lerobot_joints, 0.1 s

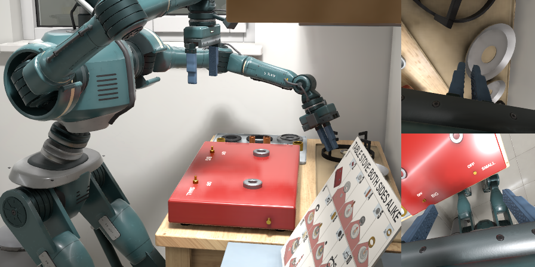R joints 122 11 -87 94 -58 96 -94, 352 26 350, 0 0 -100, 0 -100 0, 110. L joints 74 68 -86 73 -85 49 -104, 572 474 73, 48 -14 -87, 84 -23 50, 12. Torso joints 327. Base. Camera 986 -1323 602, -42 87 -26, 90 43 -1
{"right_j1.pos": 121.7, "right_j2.pos": 11.0, "right_j3.pos": -87.0, "right_j4.pos": 93.9, "right_j5.pos": -58.2, "right_j6.pos": 96.3, "right_j7.pos": -94.4, "right_grip.pos": 100, "left_j1.pos": 74.4, "left_j2.pos": 68.1, "left_j3.pos": -86.3, "left_j4.pos": 73.2, "left_j5.pos": -85.4, "left_j6.pos": 48.9, "left_j7.pos": -103.9, "left_grip.pos": 11, "t1.pos": 326.6, "forward.pos": 0.0, "left.pos": 0.0, "turn_left.pos": 0.0}

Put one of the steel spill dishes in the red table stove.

{"right_j1.pos": 121.7, "right_j2.pos": 11.0, "right_j3.pos": -87.0, "right_j4.pos": 93.9, "right_j5.pos": -58.2, "right_j6.pos": 96.3, "right_j7.pos": -94.4, "right_grip.pos": 100, "left_j1.pos": 72.4, "left_j2.pos": 65.0, "left_j3.pos": -86.3, "left_j4.pos": 69.0, "left_j5.pos": -84.6, "left_j6.pos": 47.0, "left_j7.pos": -105.6, "left_grip.pos": 11, "t1.pos": 326.5, "forward.pos": -0.1, "left.pos": 0.0, "turn_left.pos": 0.0}
